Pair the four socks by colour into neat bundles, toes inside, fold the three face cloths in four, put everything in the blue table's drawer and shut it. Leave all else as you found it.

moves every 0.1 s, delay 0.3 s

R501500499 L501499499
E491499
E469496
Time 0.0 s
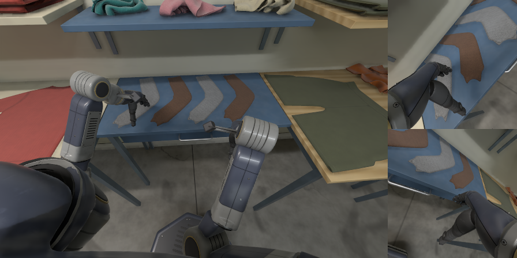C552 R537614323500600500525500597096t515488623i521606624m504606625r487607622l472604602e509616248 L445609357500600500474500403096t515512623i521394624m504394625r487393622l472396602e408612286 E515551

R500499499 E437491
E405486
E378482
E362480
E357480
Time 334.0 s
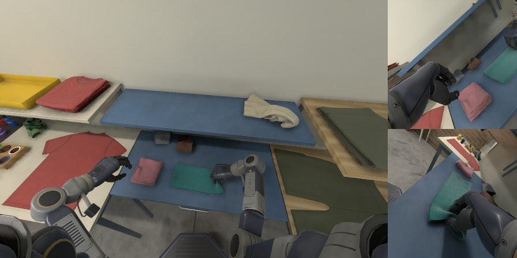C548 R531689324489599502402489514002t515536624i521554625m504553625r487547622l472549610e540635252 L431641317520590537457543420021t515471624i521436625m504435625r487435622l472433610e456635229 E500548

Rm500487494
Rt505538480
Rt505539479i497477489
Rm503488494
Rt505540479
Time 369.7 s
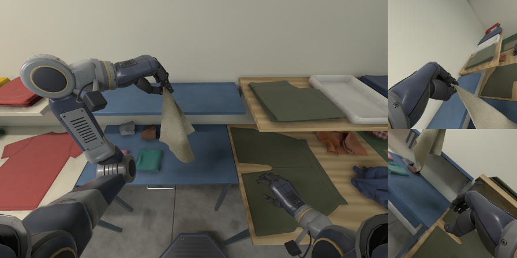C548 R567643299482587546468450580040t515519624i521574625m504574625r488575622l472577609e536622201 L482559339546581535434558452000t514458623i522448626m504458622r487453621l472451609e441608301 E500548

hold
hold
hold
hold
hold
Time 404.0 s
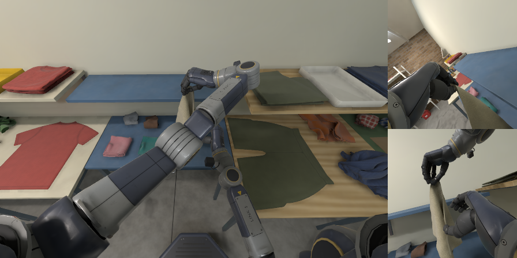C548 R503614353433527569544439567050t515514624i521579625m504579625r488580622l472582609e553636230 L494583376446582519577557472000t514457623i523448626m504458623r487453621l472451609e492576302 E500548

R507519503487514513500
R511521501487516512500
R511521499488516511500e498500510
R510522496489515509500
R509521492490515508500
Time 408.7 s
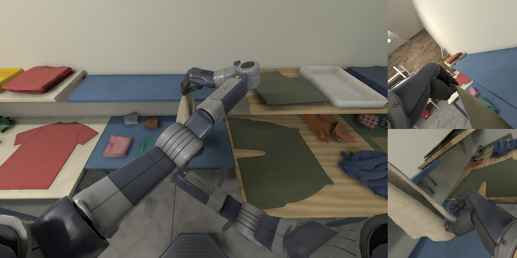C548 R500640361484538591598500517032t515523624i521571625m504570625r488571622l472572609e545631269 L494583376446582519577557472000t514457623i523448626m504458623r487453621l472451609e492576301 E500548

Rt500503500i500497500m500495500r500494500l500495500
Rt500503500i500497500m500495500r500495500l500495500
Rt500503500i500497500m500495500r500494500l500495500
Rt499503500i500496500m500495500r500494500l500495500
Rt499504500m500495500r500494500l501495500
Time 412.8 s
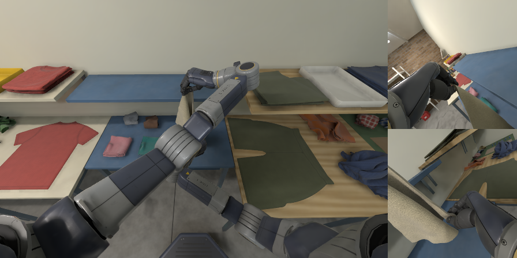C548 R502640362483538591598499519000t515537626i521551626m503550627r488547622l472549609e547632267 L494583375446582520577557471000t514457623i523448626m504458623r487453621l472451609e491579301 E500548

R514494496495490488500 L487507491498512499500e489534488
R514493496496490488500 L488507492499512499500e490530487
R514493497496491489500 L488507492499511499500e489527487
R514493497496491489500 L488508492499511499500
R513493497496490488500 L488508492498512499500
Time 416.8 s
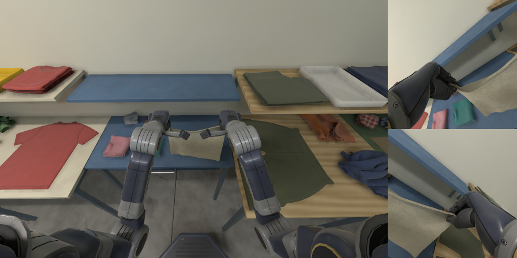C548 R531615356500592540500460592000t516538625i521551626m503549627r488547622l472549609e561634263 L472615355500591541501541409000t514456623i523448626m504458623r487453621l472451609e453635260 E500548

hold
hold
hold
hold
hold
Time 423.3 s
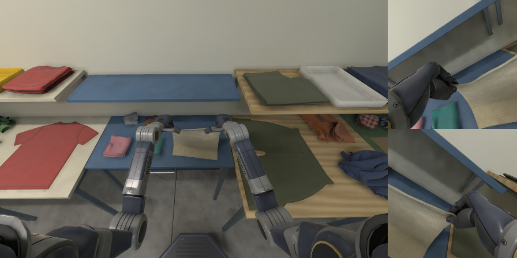C548 R533644380492594534499466594000t516538625i521551626m503549627r488547622l472549609e563632268 L471644380517593533500534406000t514456623i523448626m504458623r487453621l472451609e452633265 E500548

R500521521 L500521521
R500521521 L500521520
R500521519 L500521519
R500520517 L500520517
R500517514 L500517514
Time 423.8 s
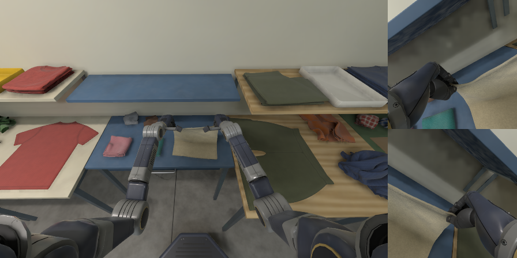C548 R533656392492594534499466594000t516538625i521551626m503549627r488547622l472549609e563628277 L471656392517593533500534406000t514456623i523448626m504458623r487453621l472451609e452630274 E500548

R500511509 L500511509
R499506505 L499506505
L499502501
hold
hold
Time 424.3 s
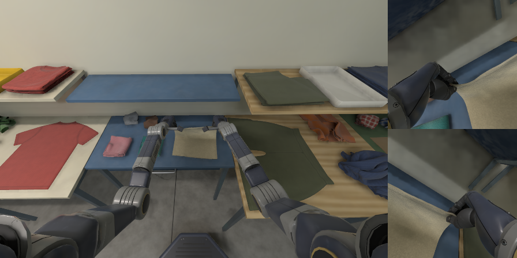C549 R533666401491594534499466594000t516538625i521551626m503549627r488547622l472549609e561623284 L471666401518593534500534406000t514456623i523448626m504458623r487453621l472451609e452625282 E500548

hold
hold
hold
R501502497501501500500 L502501500501501501500
R502505495502502500500 L503504502502502502500
R502509492503503500500 L505509503503503503500
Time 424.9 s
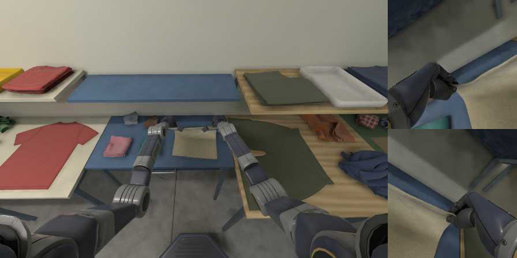C548 R532667402491594534500466594000t516538625i521551626m503549627r488547622l472549609e560623285 L471667402517593534500534406000t514456623i523448626m504458623r487453621l472451609e452625282 E500548

R503512489505505499500 L507513503505503504500
R503516486507505499500 L506516500507502503500
R501517485508503499500 L503517497508501502500
R500514488507501499500 L500515494507501501500
R500511491506500499500 L500511492506500500500
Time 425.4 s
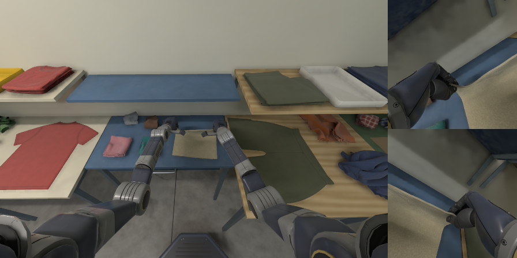C549 R534672399495591540505460591000t516538625i521551626m503549627r488547622l472549609e558626280 L473672404514591539494540408000t514456623i523448626m504458623r487453621l472451609e452624284 E500548

R501509493506500499500 L500510491506500499500
R500510491505500499500 L501509490506500499500
R499509490504500499500 L499507489505500499500
R500505490505500500500 L500505489505500500500
R501504490505500500500 L500505489505500500500
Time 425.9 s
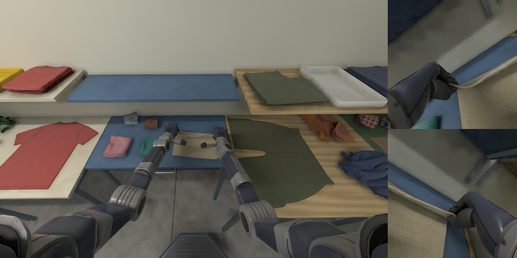C548 R534679394496586551506449586000t516538625i521551626m503549627r488547622l472549609e551631271 L474680402514586550494551414000t514456623i523448626m504458623r487453621l472451609e449625281 E500548

R500505488505500500500i497476488 L500504488505500500500
R499505482507500499500 L499506482506500499500
R498506476509500499500 L499507476508500499500
R497505473508500500500 L499506473508501499500
R497504473507500500500 L498504473507500500500
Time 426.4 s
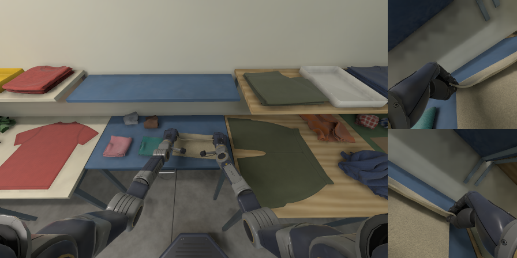C548 R534683389497581559505441581000t516538625i522552626m503549627r488547622l472549609e552633266 L473683396514580558494559420000t514456623i523448626m504458623r487453621l472451609e447629276 E500548

R498504474505500500500 L498504474505500500500
R499503475504500500500 L499504475504500499500
R499502477504500500500 L499503477504500499500
R498502480 L499501480
R499501486501500500500 L499500486501500500500
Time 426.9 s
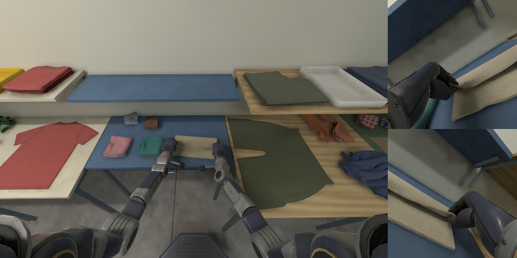C548 R533686375498573569505432573000t516538625i522552626m503549627r488547622l472549609e557636255 L472686382515573567495568427000t514456623i523448626m504458623r487453621l472451609e445634263 E500548

R500500492501500500500 L499500491501500500500
R500500496
R500500498
hold
hold
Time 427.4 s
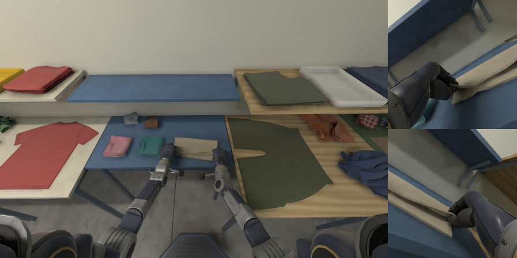C548 R532687368498570571505429570000t516539625i522552626m503549627r488547622l472549609e557637247 L472687375515570570495571430000t514456623i523448626m504458623r487453621l472451609e445636254 E500548

hold
hold
hold
R501500499
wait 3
R500499498
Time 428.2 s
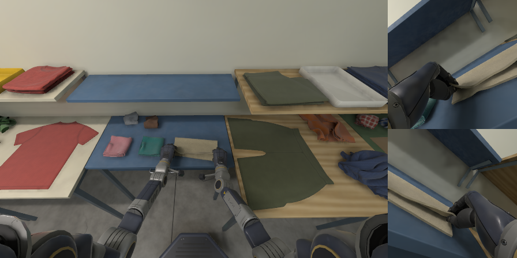C548 R532687367498570571505429570000t516539625i522552626m503549627r488547622l472549609e557637247 L472687375515570570495571430000t514456623i523448626m504458623r487453621l472451609e445636254 E500548

R500499497 L500499498500501500500
R499498495500501500500
R499498493500502500500 L499500497500502500500
R498498492500502500500 L499499497
R497498492500502500500 L499499497500502500500
R498498492500502500500 L499499497500502500500
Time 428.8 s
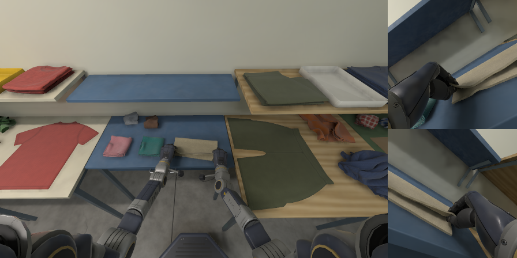C548 R532687366498571571505429571000t516539625i522552626m503549627r488547622l472549609e557637245 L472687374516570569494571429000t514456623i523448626m504458623r487453621l472451609e445636253 E500548

R498498492500502500500 L499499497500502500500
R498498492500502500500 L499499497500502500500
R498498492500502500500 L499499497500502500500
R499498495
R499499497501501500500 L500499498501501500500
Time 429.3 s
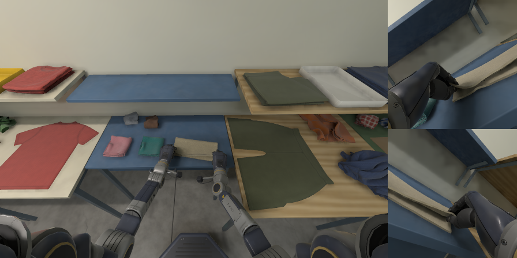C548 R531686362501571571508430570000t516539625i522552626m503549627r488547622l472549609e556637242 L471687373518571568492570430000t514456623i523448626m504458623r487453621l472451609e443636252 E500548

L500499499
hold
hold
hold
Rt504538480i497479490m502489493r500502500l500502500 Lt505472484i496522489m501503497r500498500l500499501
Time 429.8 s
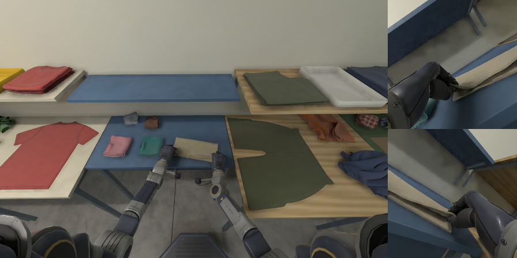C548 R531686360503570571510429570000t516539625i522552626m503549627r488547622l472549609e556637240 L471687373520570568490571430000t514456623i523448626m504458623r487453621l472451609e443636252 E500548

R501499498t502521491i498492496m501500497r499508500l499506500 Lt503487494i498509496m500494501r500492501l499493501
Rt500499498i499507499m500510499r500514500l499513501 L500499499t501507500i499492500m499487502r500488501l499486501
Rt499490499i499512500m499513499l500513500 Lt500515502i499487500m499483503r500488500l500485500
Rt499488499i500513499m500513499r501508499 Lt501518503i498486500r501492499
Rt499489500i500508499r500506500l501506499 Lt500514502i498492498m500489501r500493500l501494499
Rt499496500i500502499m500503500l501504500 L500499499t500504501i499499499r500495500
Rt500500501i500498500m500499501 Lt500502500
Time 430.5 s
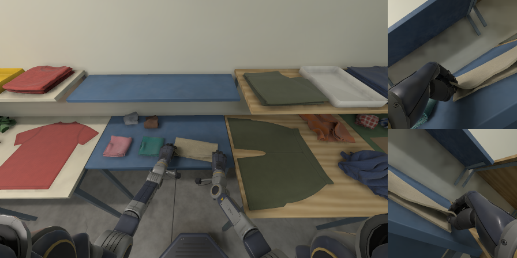C548 R531686360503570571510429570005t516538624i521558626m504558625r488558622l471560610e556637240 L471687373520570568490571430001t515460622i522441626m504447624r487443622l471439610e443636252 E500548

Li501503500
R500499498m500499500 L500499498
R500498497 L500498498
R500498496 L500497498t500502501
R500498497 L500497498499500500500
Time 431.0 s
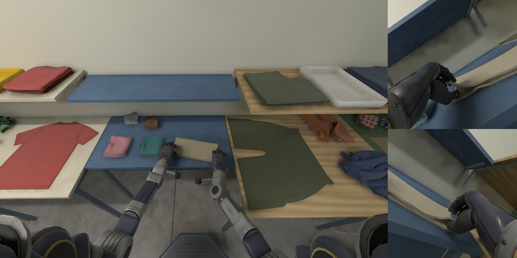C548 R531686360503570571510429570021t515529624i521565625m504565626r488564622l473566609e556637240 L471686373520570568490571430020t515470624i521435625m504436625r487435622l472433609e443636252 E500548

R500498497 Lt500500501
L499498499t500499500
R500499498
hold
hold
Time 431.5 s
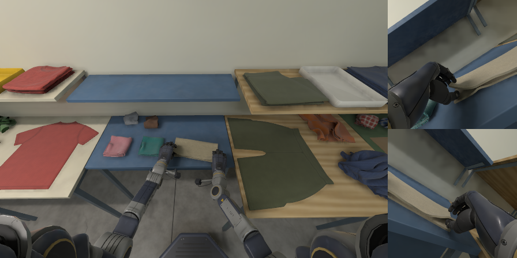C548 R531685359503570571510429570020t515529625i521564625m504564625r488564622l473567609e555637238 L471686372520571568490570429021t515472625i521436625m504436625r487435622l472433609e443636251 E500548

L500499498
hold
hold
hold
R501499499
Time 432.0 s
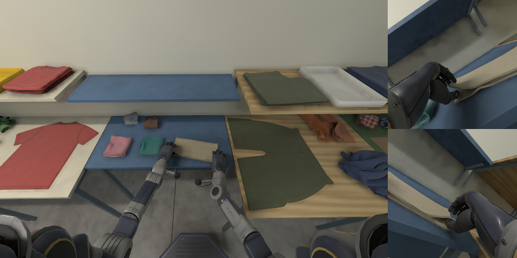C548 R531685358503570571510429570020t515529625i521564625m504564625r488564622l473567609e555637238 L471685372520571568490570429020t515471625i522436625m504436625r487435622l472433609e443636250 E500548

hold
Le505500501
hold
L501499499e507501500
Le508501500
R501499498499500500500 L500499498
R505498495 L496498495
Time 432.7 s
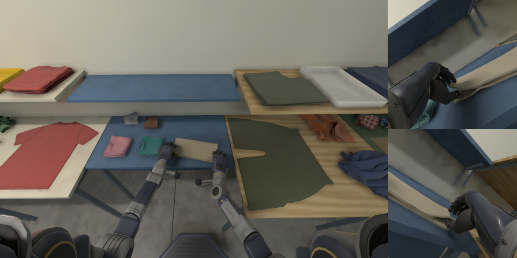C548 R531685358503570571510429570020t515529625i521564625m504564625r488564622l473567609e555637238 L471686372520571568490570429020t515471625i522436625m504436625r487435622l472433609e444636250 E500548

R511495491498499500500 L492495490
R519492485496498501500 L487492483499500499500i499500500
R525490481494497501500 L483488477498500500500
R523489479491496500500 L482484473497500501500
R518489481490496500500 L483483473497500501500
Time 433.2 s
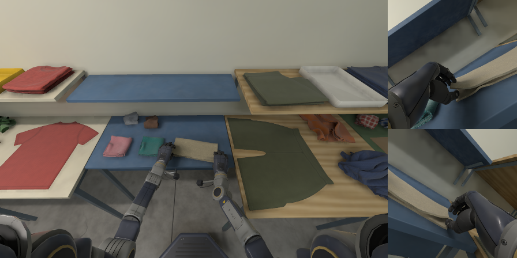C548 R533684356502572569509431572020t515529625i521564625m504564625r488564622l473567609e555637234 L469685370520571568490570429020t515471625i522436625m504436625r487435622l472433609e446637247 E500548

R512490485490495500500 L485484476496499501500e510498474
R507490489491495499500 L488486479496499501500
R505490490491495498500 L489486480496500501500
R506491489489493498500 L487483478496499502500m501500501
R507491487487491497500e485498506 L487480473495499503500
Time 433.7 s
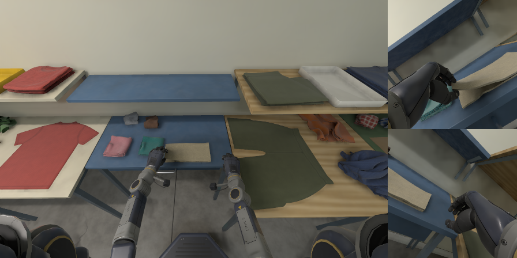C548 R543679347497582557504444582020t515529625i521564625m504564625r488564622l473567609e547634221 L460677357518575564490566426020t515471625i521436625m504436625r487435622l472433609e451636231 E500548

R506492487488489497500 L488480473495498502500
R504495488490489498500 L491483475496498502500i501500501
R502497490493488498500 L493486478497499502500m500499500
R501499492494487498500 L494488480498500501500
R501499493494487498500 L494489481498500501500m500500499
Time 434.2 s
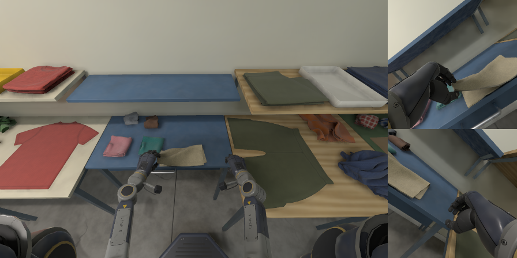C548 R547675340495593538488462592020t515529625i521564625m504564625r488564622l473567609e537632222 L453667344514580558489559420020t515471625i521436625m504436626r487435622l472433609e455633219 E500548

R500499492495487499500 L495489481i500500499
R500500492496486499500 L495489481499499501500i499500499
R500500493496486498500 L495489481498499501500
R500500493496485498500 L495490482498500501500
R501501493496485498500 L496491484499500501500
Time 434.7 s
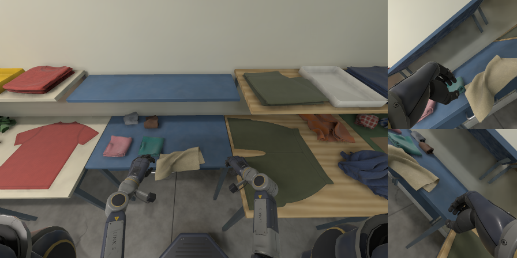C548 R547674335491597524465474590020t515529625i521564625m504564625r488564622l473567609e542634227 L449661332511583554489555418020t515471625i522436626m504436625r487435622l472433609e459629209 E500548

R501501494496485498500 L496491485499500501500
R500501494497484498500 L496491484499500501500
R500501495497484498500 L497492485499499501500
R500502495498484498500 L498493487
R500502495498483498500 L497494488499500500500
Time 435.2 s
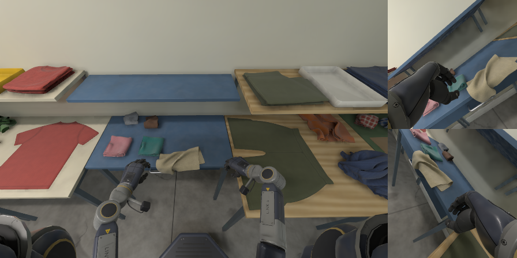C548 R547675331489598514440482578020t515529625i521564625m504564625r488564622l473567609e548636233 L447655323509585552488553416020t515471625i521436625m504436625r487435622l472433609e462624203 E500548

R500503496498483498500 L497495489499500500500
R499503497499483498500 L498495491499500501500
R499504497499482499500 L499496492
R500504498500483499500 L499497493
R500504499500485499500 L499498495
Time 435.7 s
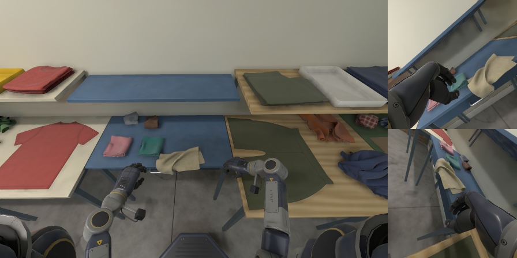C548 R547676329490599507417488555020t515529625i521564625m504564625r488564622l473567609e555637242 L445652316508586551489551415020t515471625i521436625m504436625r487435622l472433609e465620198 E500548

R500503499500489500500
R500502499500493500500 L499500498
R500501499500496500500
hold
hold
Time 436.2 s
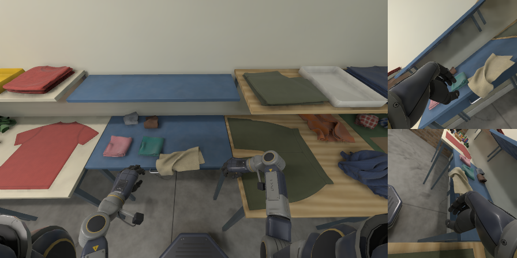C548 R547679328490599503405490529020t515529625i521564625m504564625r488564622l473567609e561636249 L444650314507586550488550415020t515471625i521436625m504436625r487435622l472433609e465618196 E500548

R499499499
hold
hold
hold
R498499499500501500500t500498500i500502500m500502500r500503500l500503500
